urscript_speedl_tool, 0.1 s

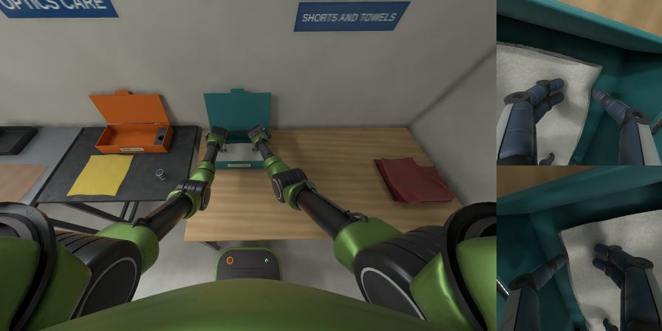R 47 816 656, 0 99 14, -8 14 -99, 40, tips 0 -28 146, 12 30 146, -12 27 146. L -157 816 653, 0 99 14, -14 -14 98, 42, tips 0 28 145, 12 -31 146, -12 -30 146. Base. Head 0 58. Camera 853, 0 85 53, 100 0 0

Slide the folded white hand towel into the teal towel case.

speedl(in_tool([0.001, 0.000, -0.051, 0.00, 0.00, 0.00]), a=5) # right
rq_move(164) # right
set_thumb([0.000, 0.000, 0.000]) # right
set_index([0.000, 0.000, 0.000]) # right
set_middle([0.000, 0.000, 0.000]) # right
speedl(in_tool([-0.009, -0.003, -0.049, 0.00, 0.00, 0.00]), a=5) # left
rq_move(161) # left
set_thumb([0.000, 0.000, 0.000]) # left
set_index([0.000, -0.004, 0.010]) # left
set_middle([0.000, 0.016, 0.010]) # left
set_base([0.000, 0.000, 0.00])
set_head([0.00, 0.00])
